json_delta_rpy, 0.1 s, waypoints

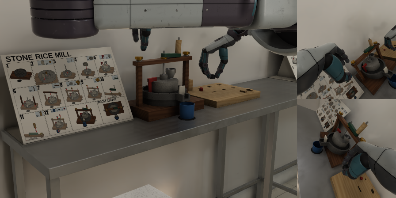R 649 -197 146, 4 3 -100, 74 67 5, 13, tips 21 40 153, 34 72 155, 9 74 154. L 634 190 305, 35 -24 -91, -84 36 -41, 40, tips 22 -28 153, 34 -89 155, 9 -88 154. Base. Camera -373 957 419, 76 -60 -25, -62 -78 0

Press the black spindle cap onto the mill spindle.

{"right": {"position": {"x": -0.8, "y": 44.0, "z": 35.0}, "rotation": {"roll": -0.1, "pitch": 0.1, "yaw": 3.3}, "grip": 0.00, "thumb": {"thumb_x": 2.9, "thumb_y": 24.7, "thumb_z": -8.7}, "index": {"index_x": -2.8, "index_y": -12.4, "index_z": -4.8}, "middle": {"middle_x": -0.8, "middle_y": -11.1, "middle_z": -5.1}}, "left": {"position": {"x": 0.2, "y": -1.1, "z": -0.2}, "rotation": {"roll": 0.1, "pitch": 0.1, "yaw": 0.3}, "thumb": {"thumb_x": -0.3, "thumb_y": 0.9, "thumb_z": 0.1}, "index": {"index_x": 0.6, "index_y": -0.8, "index_z": 0.0}, "middle": {"middle_x": 0.0, "middle_y": 0.7, "middle_z": 0.0}}, "base": {"forward": 0.0, "left": 0.5, "turn_left": 0.0}}
